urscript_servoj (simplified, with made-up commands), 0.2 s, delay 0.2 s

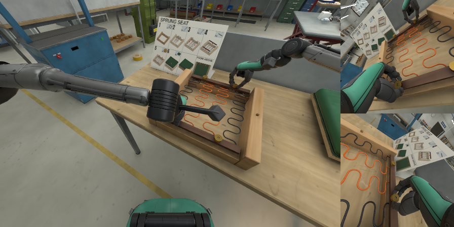R joints 100 61 -90 77 105 -52 -25, 641 -321 82, 2 1 -100, 81 59 3, 17, tips 14 31 124, 25 63 125, 6 63 125, -10 40 61, -21 39 56. L joints 109 29 -99 127 53 -80 89, 426 -28 82, 3 0 -100, -97 25 -3, 17, tips 16 -31 124, 24 -63 125, 6 -64 125, -10 -40 61, -21 -39 55. Torso joints 178. Base. Head 0 38. Camera 175 0 417, 64 0 -77, 0 -100 0
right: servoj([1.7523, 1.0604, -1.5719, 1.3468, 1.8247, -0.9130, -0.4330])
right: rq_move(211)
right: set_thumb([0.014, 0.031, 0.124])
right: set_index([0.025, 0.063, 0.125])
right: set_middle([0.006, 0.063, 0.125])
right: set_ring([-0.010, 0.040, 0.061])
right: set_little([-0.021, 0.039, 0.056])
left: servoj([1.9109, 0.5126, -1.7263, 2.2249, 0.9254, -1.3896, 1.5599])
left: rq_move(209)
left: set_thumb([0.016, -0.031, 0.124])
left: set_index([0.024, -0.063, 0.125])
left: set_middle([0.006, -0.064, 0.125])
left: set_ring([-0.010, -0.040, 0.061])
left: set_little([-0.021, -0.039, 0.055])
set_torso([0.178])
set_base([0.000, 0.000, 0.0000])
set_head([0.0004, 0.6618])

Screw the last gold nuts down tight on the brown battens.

right: servoj([1.8515, 1.0810, -1.6944, 1.6084, 1.1636, -0.9694, 0.7373])
right: rq_move(251)
right: set_thumb([0.018, 0.052, 0.116])
right: set_index([0.022, 0.051, 0.122])
right: set_middle([0.006, 0.055, 0.121])
right: set_ring([-0.010, 0.041, 0.058])
right: set_little([-0.021, 0.040, 0.052])
left: servoj([1.9456, 0.7175, -1.7716, 2.1897, 1.1995, -0.8627, 0.7117])
left: rq_move(249)
left: set_thumb([0.017, -0.050, 0.117])
left: set_index([0.022, -0.054, 0.122])
left: set_middle([0.006, -0.055, 0.121])
left: set_ring([-0.010, -0.041, 0.057])
left: set_little([-0.021, -0.040, 0.053])
set_torso([0.176])
set_base([0.000, 0.000, 0.0002])
